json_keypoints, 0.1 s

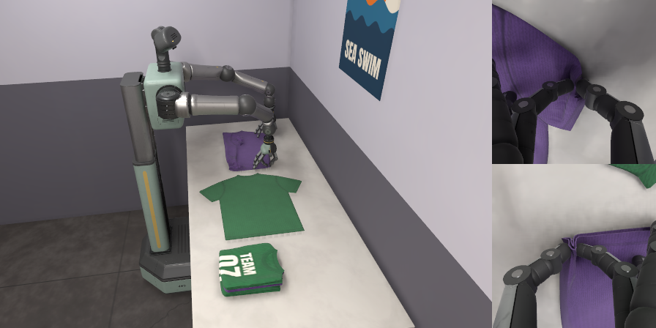R 578 -57 817, 0 1 -100, -100 0 0, 2, tips 0 -12 143, 23 87 141, 0 8 144, -23 78 145. L 658 312 823, 1 0 -100, 100 0 1, 0, tips 0 11 144, 23 -89 140, 0 -7 144, -23 -78 145. Base. Camera 204 -1762 1939, 12 83 -54, 99 -15 -1
{"right": {"points": [577.6, -57.3, 936.8, 588.7, -56.6, 816.9, 566.9, -56.5, 816.8], "thumb": [0.0, -11.6, 143.4], "index": [23.0, 87.4, 141.0], "middle": [0.0, 7.9, 143.9], "ring": [-23.0, 78.3, 144.5]}, "left": {"points": [657.6, 311.9, 943.3, 668.6, 311.6, 823.4, 648.3, 311.5, 823.3], "thumb": [0.0, 10.9, 143.6], "index": [23.0, -89.1, 140.0], "middle": [0.0, -7.1, 144.4], "ring": [-23.0, -77.8, 145.0]}, "base": [0.0, 0.0, 0.000]}

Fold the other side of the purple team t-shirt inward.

{"right": {"points": [576.6, -57.8, 938.9, 586.6, -57.0, 818.9, 566.6, -57.0, 818.9], "thumb": [0.0, -5.6, 141.4], "index": [23.0, 87.3, 141.1], "middle": [0.0, 1.7, 141.5], "ring": [-23.0, 77.4, 145.0]}, "left": {"points": [651.7, 311.0, 955.9, 662.4, 310.6, 835.9, 642.4, 310.6, 835.8], "thumb": [0.0, 5.8, 141.2], "index": [23.0, -90.0, 139.5], "middle": [0.0, 0.9, 141.4], "ring": [-23.0, -78.0, 144.7]}, "base": [0.2, 0.0, 0.000]}
